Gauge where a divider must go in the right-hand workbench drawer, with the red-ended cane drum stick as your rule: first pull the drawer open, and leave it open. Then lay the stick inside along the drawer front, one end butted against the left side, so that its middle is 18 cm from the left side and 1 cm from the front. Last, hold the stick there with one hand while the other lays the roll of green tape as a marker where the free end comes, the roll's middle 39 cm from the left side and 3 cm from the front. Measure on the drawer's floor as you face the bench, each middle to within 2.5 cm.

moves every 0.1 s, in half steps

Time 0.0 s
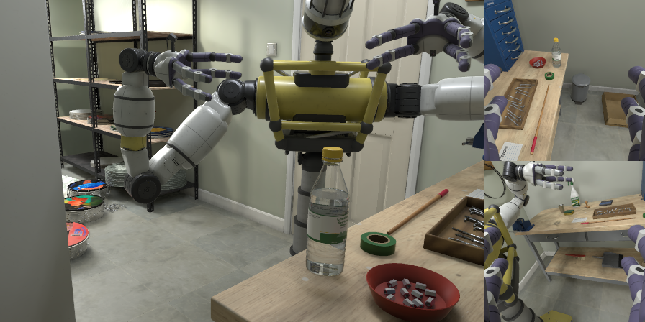C514 R483517590592514465462526411201t529383735i529616735m471616735r471384735e405623627 L614498527442532425421500562202t529617735i529383734m471383734r471617734e770521588

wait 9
R500500498t500501500i500499500m500499500r500501500 Lt500499500i500501500m500501500r500499500
R503506492t500512500i500488500m500488500r500512500 L500504498t500488500i500512500m500512500r500488500
R509512481500500502500 L499508496502500498500i500512500m500512500r500488500
R517524461501502506500t500510499i500489499m500489499r500511499 L499514490505500495500t500490500i500511500m500511500r500489500
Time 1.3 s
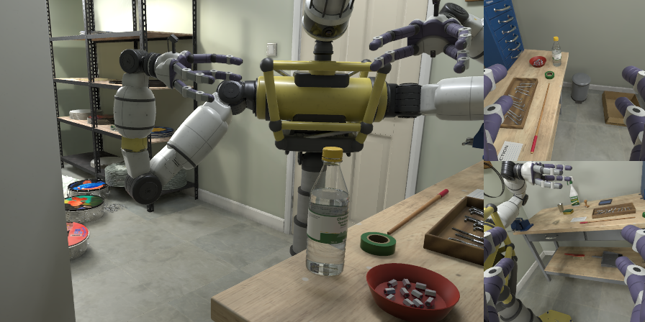C514 R484519587592515465462526411184t529395735i529605735m471605735r471395735e406624627 L614499526442534426421501562185t529606735i529395735m471395735r471605735e770521588

R523536442501502508500t500506499i500490499m500490499r500510499 L496518486507500493500t500494500i500511500m500511500r500489500
R531546429501502510500t500505500i500489500m500489500r500511500 L497526480509500491500t500495500i500511500m500511500r500489500
R538552420501504510500t500506500i500488500m500488500r500512500 L495534476511500490500t500494500i500511500m500511500r500489500
R540554420501508510500t500508500i500488500m500488500r500513500 L494542473515500488500t500493500i500511500m500511500r500489500
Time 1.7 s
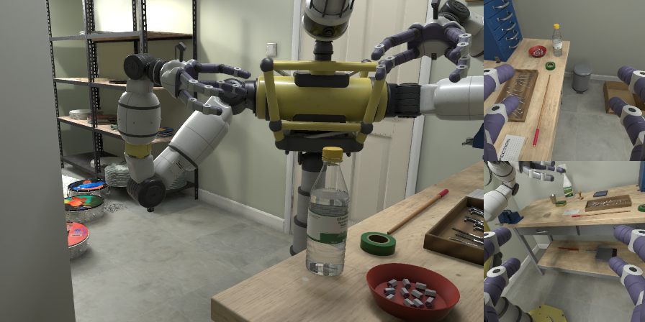C514 R492529571591522465460524412163t529402734i529591735m471591735r471409735e409626624 L613506522445543429422501562165t529598735i529407735m471407735r471593735e767520584

R540556424501510510500t500508500i500488500m500488500r500512500 L494546471514500486500t500492500i500511500m500511500r500489500
R542556426499510510500t500508500i500488500m500488500r500512500 L494546471516500486500t500492500i500511500m500511500r500489500
R546558425499510510500t500508500i500488500m500488500r500512500 L494548469516500486500t500492500i500511500m500511500r500489500
R547558427499512510500t500509500i500488500m500488500r500512500 L493546467516500484500t500491500i500512500m500512500r500488500e472488470
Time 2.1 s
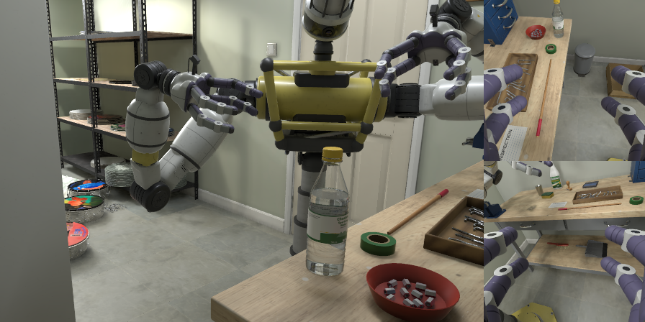C514 R501542554587529461454521414138t529413734i529577734m471577734r471424734e413629623 L612517516450557435422503563141t529587735i529421735m471421735r471579735e761520578

R547558427499512510500t500510500i500488500m500488500r500512500 L494546469516500484500t500491500i500512500m500512500r500488500
R545558427499512510500t500510500i500488500m500488500r500512500e527516490 L494546469514498486500t500491500i500512500m500512500r500488500
R545558427501510510500t500510500i500488500m500488500r500512500 L494550469514498486500t500491500i500512500m500512500r500488500
R547558427499510508500t500510500i500488500m500488500r500512500 L492548469514500484500t500490500i500512500m500512500r500488500
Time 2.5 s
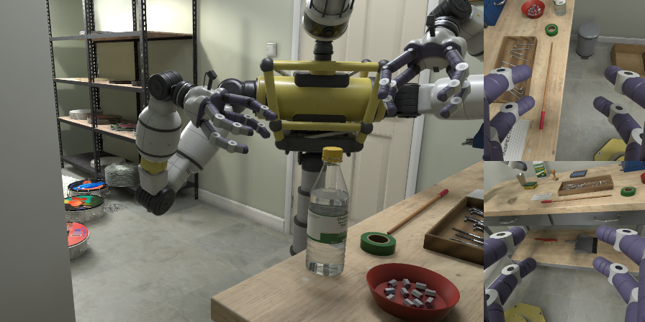C514 R511555538583536457448518416110t529426734i529562734m471562734r471438734e419631619 L611528509457570443423504563114t529576735i529436735m471436735r471564735e754519571

R545556427499510508500t500510500i500488500m500488500r500512500 L494548469514500484500t500490500i500512500m500512500r500488500
R547558427499510510500t500512500i500488500m500488500r500512500e530512484 L494548469516498486500t500490500i500512500m500512500r500488500
R548558425499512510500t500512500i500488500m500488500r500512500e534512479 L491550467516498486500t500489499i500512495m500512495r500488495
R547556427499512510500t500512500i500488500m500488500r500512500e534512481 L491548467514500484500t500488500i500505500m500505500r500495500
